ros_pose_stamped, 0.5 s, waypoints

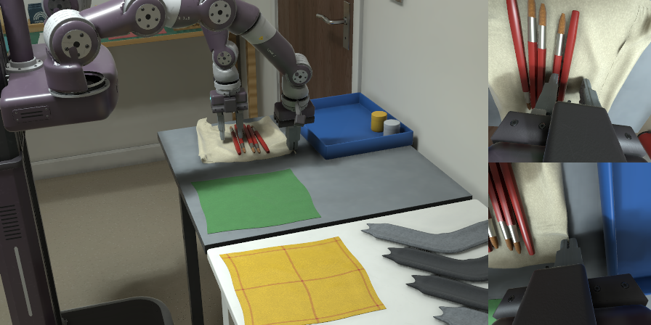R 581 -71 20, 0 21 -98, 100 0 0, 2. L 443 41 25, 1 -2 -100, -99 12 -1, 38. Base. Camera 70 -1647 766, 21 88 -43, 97 -25 -5
right_pose: {position: {x: 0.5814, y: -0.0708, z: 0.0202}, orientation: {x: -0.702, y: -0.704, z: -0.074, w: 0.076}}
right_gripper: {position: 0.0018}
left_pose: {position: {x: 0.4427, y: 0.0411, z: 0.0247}, orientation: {x: 0.662, y: -0.749, z: 0.010, w: 0.004}}
left_gripper: {position: 0.0381}
base: {forward: 0.0000, left: 0.0000, turn_left: 0.000}

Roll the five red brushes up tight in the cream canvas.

right_pose: {position: {x: 0.5815, y: -0.0708, z: 0.0198}, orientation: {x: -0.702, y: -0.704, z: -0.075, w: 0.076}}
right_gripper: {position: 0.0007}
left_pose: {position: {x: 0.4404, y: 0.0414, z: 0.0238}, orientation: {x: 0.663, y: -0.749, z: 0.009, w: 0.005}}
left_gripper: {position: 0.0378}
base: {forward: -0.0001, left: 0.0000, turn_left: 0.000}
